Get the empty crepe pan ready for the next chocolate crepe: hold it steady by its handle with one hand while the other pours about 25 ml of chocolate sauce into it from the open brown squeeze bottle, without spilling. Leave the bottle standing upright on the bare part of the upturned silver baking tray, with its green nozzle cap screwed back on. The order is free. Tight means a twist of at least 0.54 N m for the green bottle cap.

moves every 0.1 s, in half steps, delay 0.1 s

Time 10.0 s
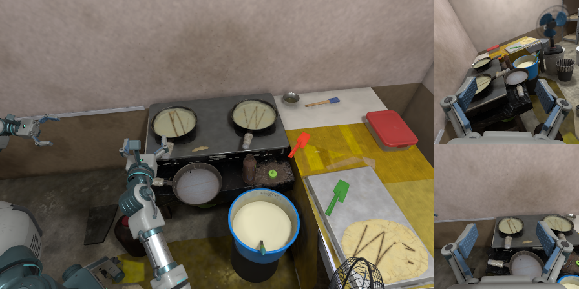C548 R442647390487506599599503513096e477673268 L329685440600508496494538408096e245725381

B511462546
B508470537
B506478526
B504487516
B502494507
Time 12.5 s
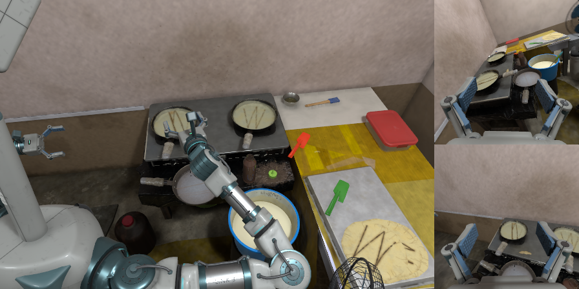C548 R466648409463506593593503537096e531673299 L344686428597508521517538409096e278725351

R523544503500506500500 L516524500498500508500
R533564504499508498500 L525536499497500511496
R541580506497512499500 L533552501495502512500
R544588509497514499500 L539562503495502512494
R545592511497514499500 L540566502495500515500
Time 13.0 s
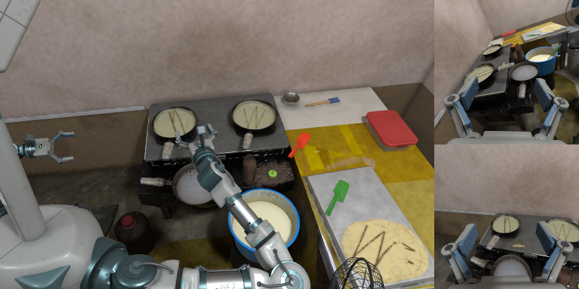C548 R475667411472508596596503528096e530681292 L352698429597517520512536407089e278725350

R546592508497514499500 L542568501494500517500
R546592508497514499500 L542568501496500516500
R547592510499514498500 L541570504496500516496
R545592511499514498500 L541570504494500517500
R544592509497514499500 L541568504494500517500
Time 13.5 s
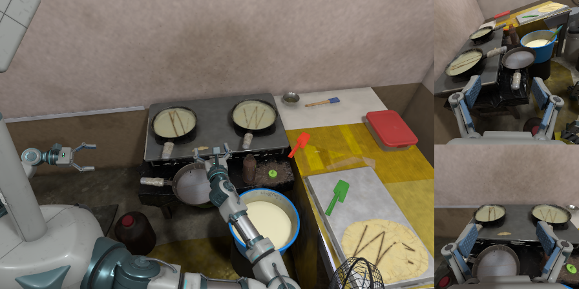C548 R488693414484510598599502516096e527694287 L364719431593533517506532405085e278724353

R544592509497514499500e474564495 L540568502496500516500
R545592511497514499500e469568495 L540568502496502516496
R547592510497514499500 L541568504493502516500
R545590511499514498500 L540568505493500516500e524514530
R545592511499514498500 L540568505496500516497
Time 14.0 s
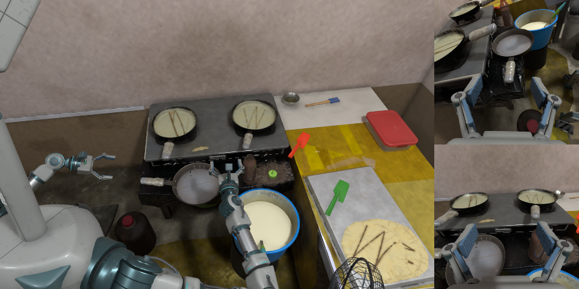C548 R501720418497513599600501503096e519711285 L375739432587547514501527404082e282726360

R544592509497514499500 L541568504496500516495
R544592509497514499500 L540568502496500516500
R544590509499514498500 L539564503496500516500
R540580509499514498500 L532552502496500514500
R536568509497512499500 L526542501497500511500
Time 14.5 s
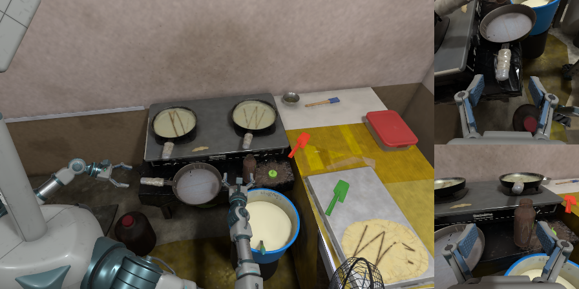C548 R514746420509515598600500491096e506727287 L386757433580559511496523403077e290731367

R525548506497508499500 L519528501498500508500
R515528503499506498500 L510516501499500505500
R506510499500504500500
L499498498
hold
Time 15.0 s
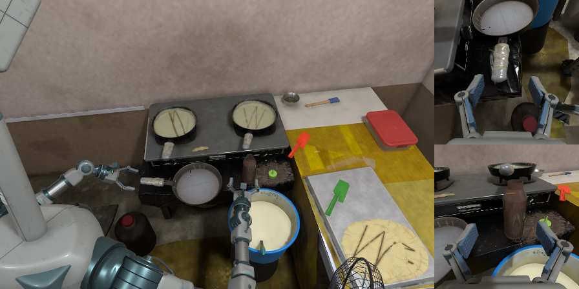C548 R518754421514516598599500486096e502731289 L389762434577563510495521402077e294732369

R500496500
hold
hold
R499494498 L501496497
R499492498 L501494497
hold
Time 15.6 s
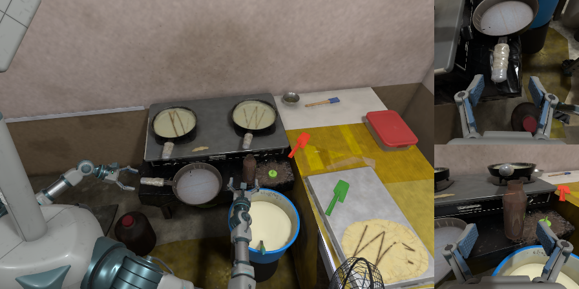C548 R518754421514516598599500486096e502731289 L389762433577563510495521402077e294732369

hold
hold
R507506508 L507502505
R514516520 L519510510500502500500
R522528538 L532520516
R530536552 L543526521500502500500
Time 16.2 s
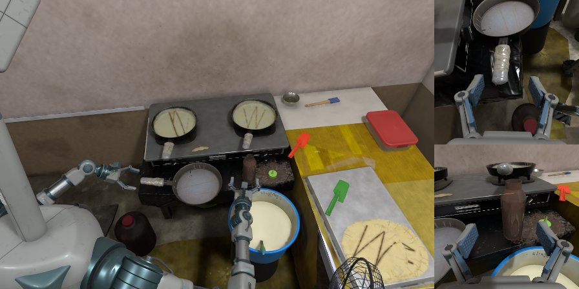C548 R520757425514516598599500486096e500732296 L392764435577563509494521402076e298734371

R525532559 L549530520499502498500
R519524561 L547530514500502500500
R514514559499502498500 L543528507
R511508554 L539528503
R507504540 L528520500
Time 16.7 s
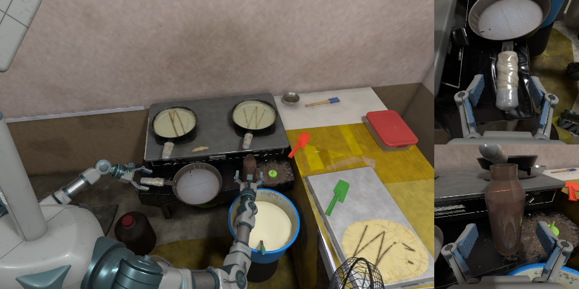C548 R526765441514515598599500486096e495732316 L405773439577563507493520402077e311739375

R502500524500500500500 L516510500
R499498510 L506502499
hold
hold
R501496497500500500460 L500496500500500500460
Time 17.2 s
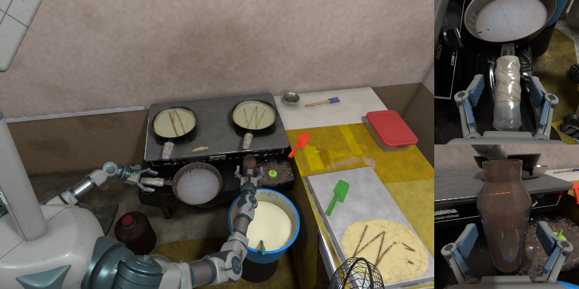C548 R526766446514515598599500486096e493731321 L409775440577563508493520402077e313739375

R499496498500500500460 L500498500500500500460
R499494498500500500460 L499498498500500500460
R499496498500500500460 L499496498500500500460
R499496498500500500460 L499496498500500500460
R499496498500500500490 L499496498502500499490
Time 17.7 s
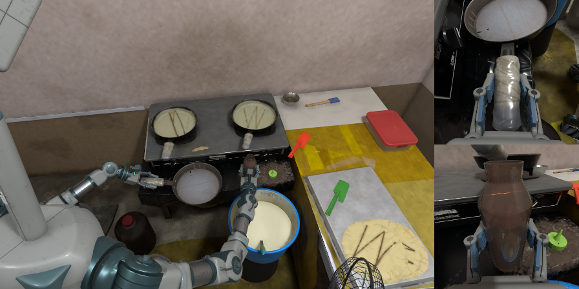C548 R526765446514515598599500486059e494731321 L409776440577563507493520402039e313739375

R499496498500500500490 L499496498502500499490
R499496498500500500490 L500496500500500500490
hold
hold
L499496498
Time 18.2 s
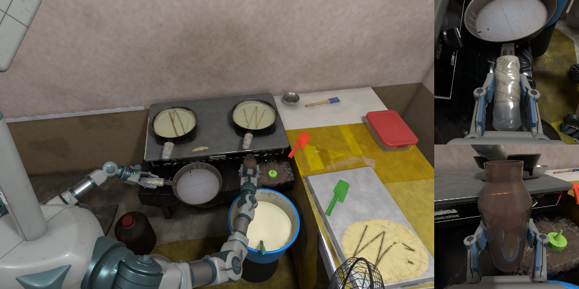C548 R526765446514515598599500486059e494731321 L409776440577563507493520402039e313739375

hold
hold
R500490493
R503482485499500498500
R502468476500500493500
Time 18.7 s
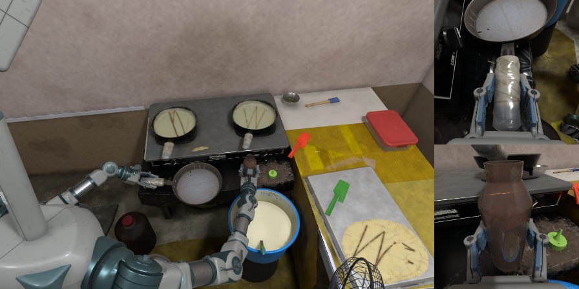C548 R527765445514516598599500486059e495731319 L409776440577563507493520402039e313739375

R497458471501500490500
R487456470500498484500
R476458470500494479500
R461468477498492473500
R450474483498492469500
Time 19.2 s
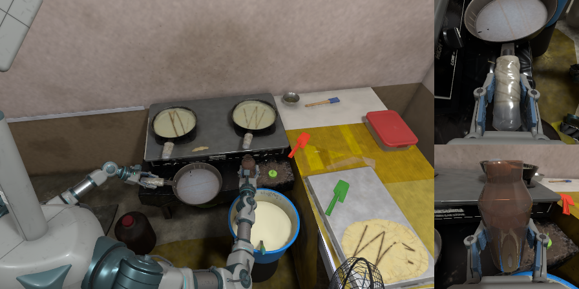C548 R524756438514515598598485488059e501730307 L409776440577563507493520402039e313739375

R445480486499492466500
R444482487499492466500
R446486490499492466500e486514492
R447490496499492466500
R450496501500492465500
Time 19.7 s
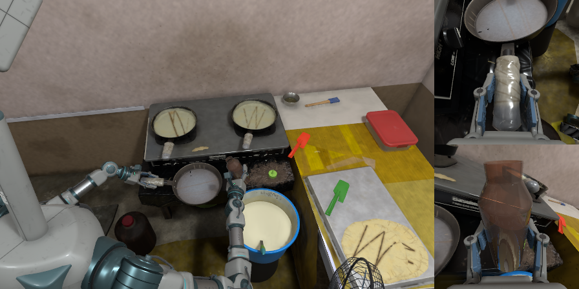C548 R509753435512514598589454496059e499733302 L409776440577563507493520402039e313739375

R452502505501492467500
R453508507501494467500
R454508508500494465500
R454508508500494465500
R455508510501494467500e474514515
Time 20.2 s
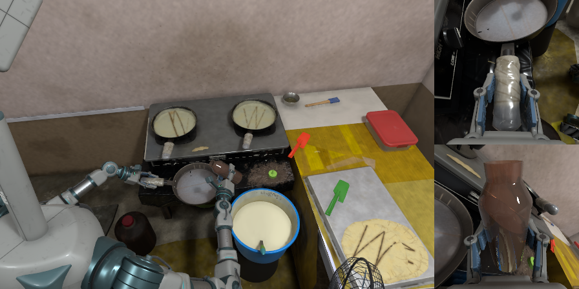C548 R496755437510510599569427500059e491738304 L409776440577563507493520402039e313739375

R458506508501494469500e477512516
R466504506499494475500e480508514
R476502502501496481500e488504512
R485498502500498488500
R493496500
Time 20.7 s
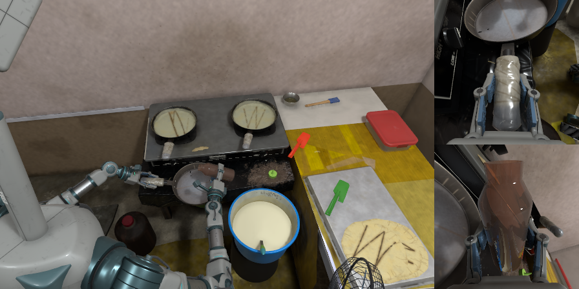C548 R487758439507508599550413503059e487740306 L409776440577563507493520402039e313739375

R499494498501500497500
hold
hold
R503494501503500489500
R503494501503500477500
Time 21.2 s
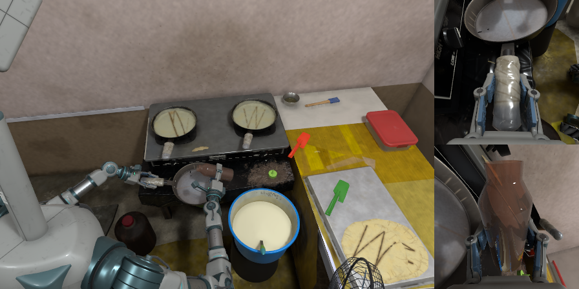C548 R487758439507507599547412503059e485741306 L409776440577563507493520402039e313739375

R502490499503500473500
R503480498503500473500e515492505
R502474496501500474500e536480507
R501474497501500474500e532480507
R499482498e513490506
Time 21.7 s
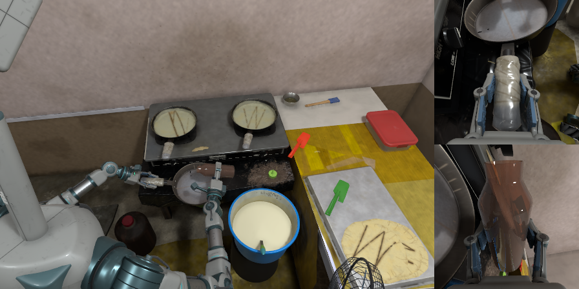C548 R488755439509504600524403501059e489739306 L409776440577563507493520402039e313739375

R499490498501500495500e503498505
Re499500505
hold
hold
R499494498
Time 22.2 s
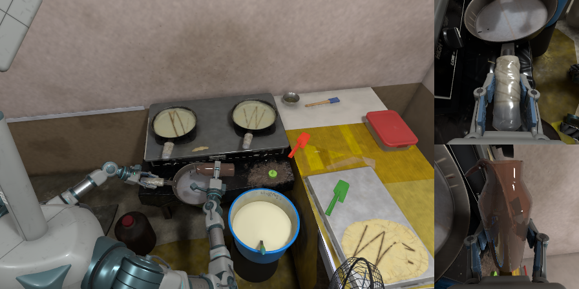C548 R488754439509502600519402501059e489738306 L409776440577563507493520402039e313739375

hold
hold
hold
hold
hold
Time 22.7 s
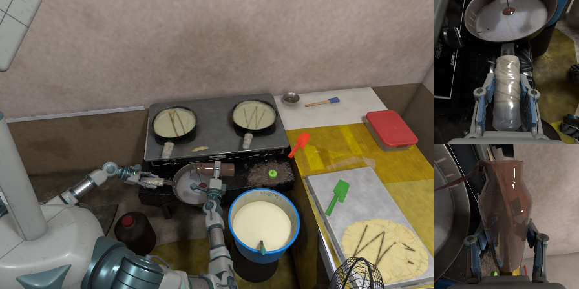C548 R488754439509503600519402501059e489738306 L409776440577563507493520402039e313739375

hold
hold
hold
hold
hold
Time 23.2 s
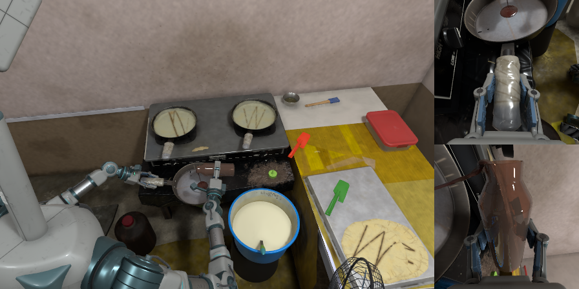C548 R488754439509502600519402501059e489738306 L409776440577563507493520402039e313739375

hold
hold
hold
hold
hold
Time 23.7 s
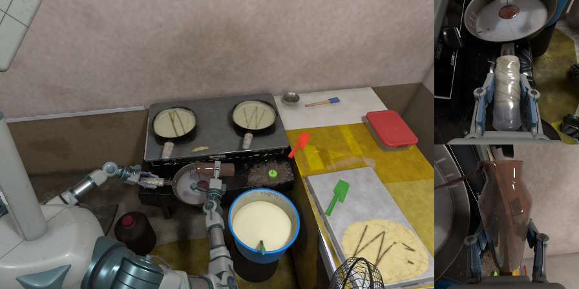C548 R488754439509503600519402501059e489738306 L409776440577563507493520402039e313739375

R499494498500500500500
R499500498499500510500
R499508498498500517500
R497512499499500519500
R496510498499500519500
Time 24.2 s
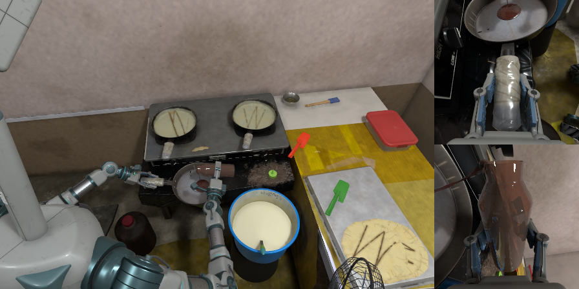C548 R488756439508504600528404502059e487739306 L409776440577563507493520402039e313739375

R498504497498500513500
R501496497500500504500
hold
hold
hold
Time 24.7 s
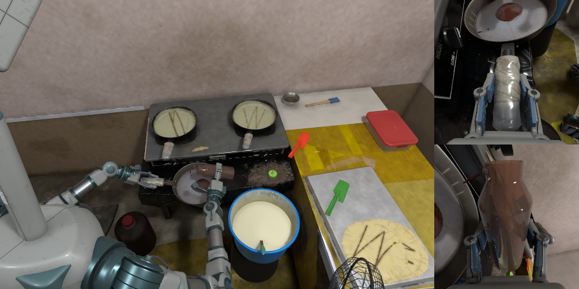C548 R487758439508505600535406502059e486740306 L409776440577563507493520402039e313739375

hold
hold
hold
R499494498
hold
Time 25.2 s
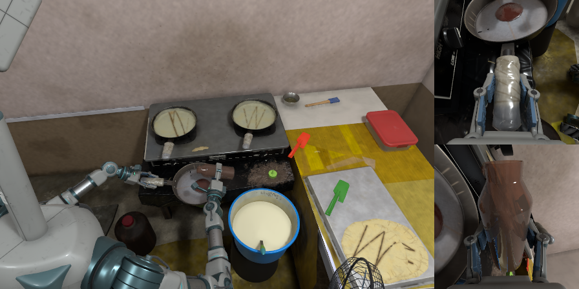C548 R487758439508505600535406502059e486740306 L409776440577563507493520402039e313739375

hold
hold
hold
hold
hold
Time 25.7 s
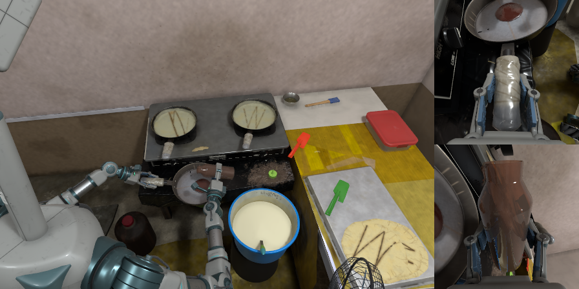C548 R487758439508505600535406502059e486740306 L409776440577563508493520402039e313739375

hold
hold
hold
hold
R499486498501500490500
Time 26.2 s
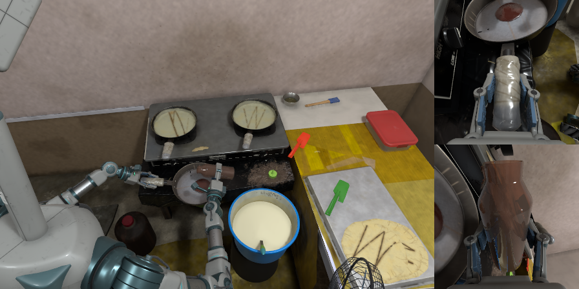C548 R487758439508505600535406502059e486740306 L409776440577563508493520402039e313739375

R501480497501500481500
R501476497501500478500
R499480498501500481500
R499484498501500490500
R499490498
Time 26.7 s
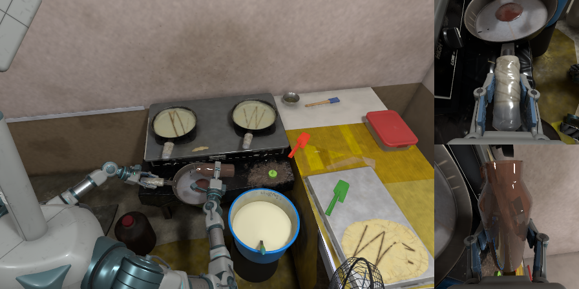C548 R488755439509503600520402502059e490738306 L409776440577563508493520402039e313739375

hold
hold
hold
hold
hold
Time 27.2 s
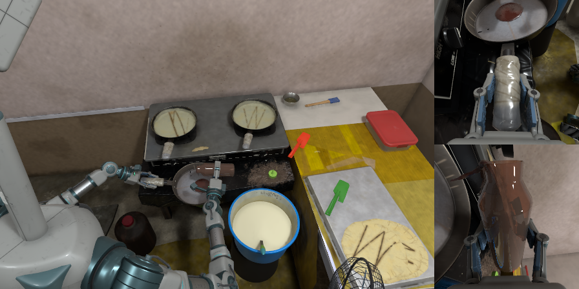C548 R488754439509503600520402501059e490738306 L409776440577563508493520402039e313739375

hold
hold
hold
hold
hold
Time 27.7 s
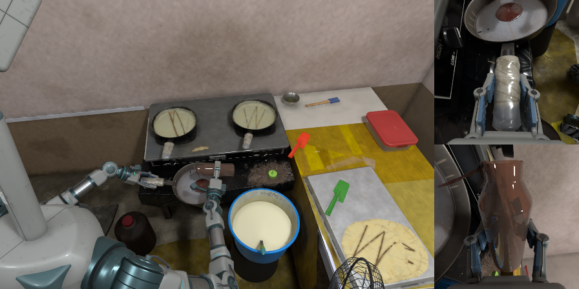C548 R488754439509503600520402501059e490738306 L409776440577563508493520402039e313739375

R499500498500500507500
R499508498500500516500
R499510498499500519500
R496510498499500519500
R496504498500500512500
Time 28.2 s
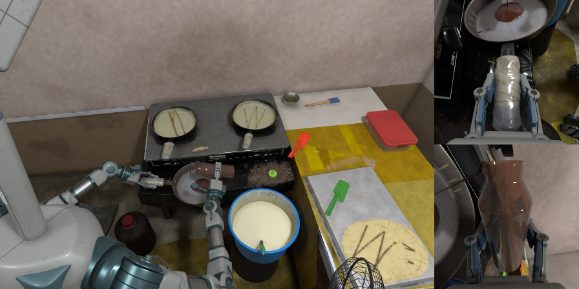C548 R488757439508504600532405502059e487740306 L409776440577563508493520402039e313739375

hold
hold
hold
hold
hold
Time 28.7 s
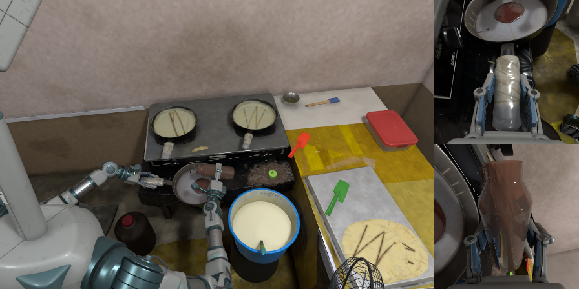C548 R487758439508505600535406502059e486740306 L409776440577563508493520402039e313739375

R501492497
hold
hold
hold
hold
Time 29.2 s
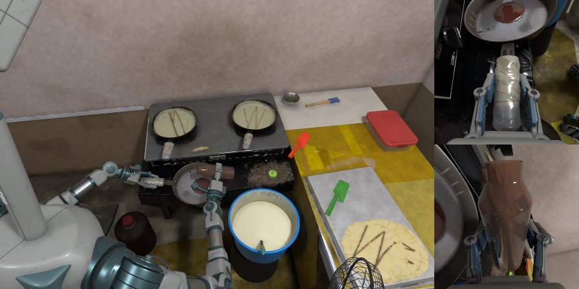C548 R487758439508505600535406502059e486740306 L409776440577563508493520402039e313739375

hold
hold
hold
hold
hold
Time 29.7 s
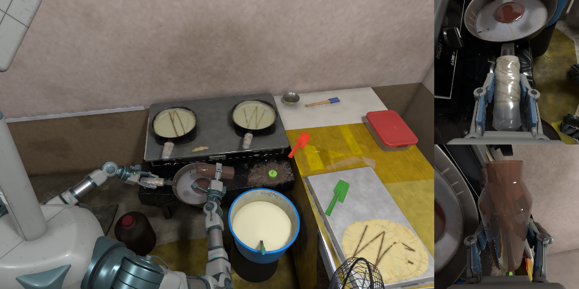C548 R487758439508505600535406502059e486740306 L409776440577563508493520402039e313739375

hold
hold
hold
hold
hold
